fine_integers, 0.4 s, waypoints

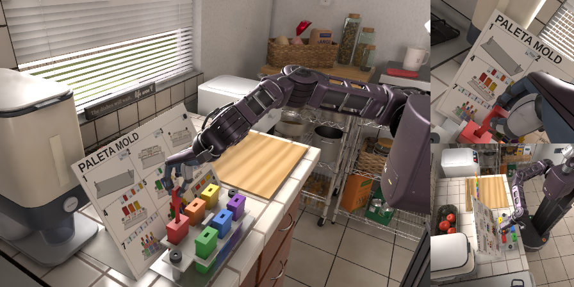R 582 174 194, 7 18 -98, 97 -24 2, 7, tips 12 29 104, 19 49 105, 6 49 105, -9 35 47, -18 35 43. Base. Camera 353 724 643, 22 -85 -48, -96 -27 3
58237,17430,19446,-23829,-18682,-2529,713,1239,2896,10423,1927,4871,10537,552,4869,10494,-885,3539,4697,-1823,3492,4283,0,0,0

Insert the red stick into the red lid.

58191,17435,17885,-23823,-18689,-2526,0,1383,4426,9900,1795,4029,10237,488,4090,10121,-904,3559,4670,-1756,3413,4344,7,9,-5
